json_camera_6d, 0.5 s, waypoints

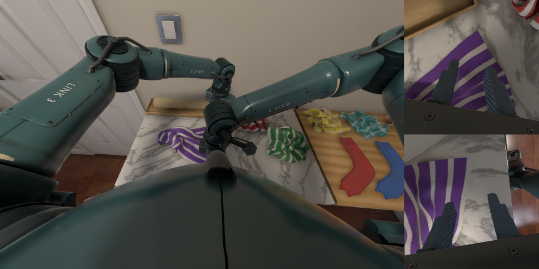R 38 91 450, 0 59 81, -10 80 -59, 41. L 71 -87 607, 1 59 81, 76 52 -39, 33. Base. Head 6 54. Camera 1376, 0 -58 -81
{"right": {"position": [0.038, 0.091, 0.450], "rotation": [0.995, 0.078, -0.060, -0.098, 0.803, -0.588], "gripper": 0.041}, "left": {"position": [0.071, -0.087, 0.607], "rotation": [0.648, -0.621, 0.440, 0.761, 0.519, -0.389], "gripper": 0.033}, "base": [0.000, 0.000, 0.000], "head": [0.098, 0.951]}

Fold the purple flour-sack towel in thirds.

{"right": {"position": [0.060, 0.107, 0.497], "rotation": [0.976, 0.178, -0.126, -0.219, 0.790, -0.572], "gripper": 0.037}, "left": {"position": [0.074, -0.067, 0.631], "rotation": [0.635, -0.634, 0.441, 0.772, 0.512, -0.377], "gripper": 0.033}, "base": [0.000, 0.000, 0.000], "head": [0.099, 0.949]}
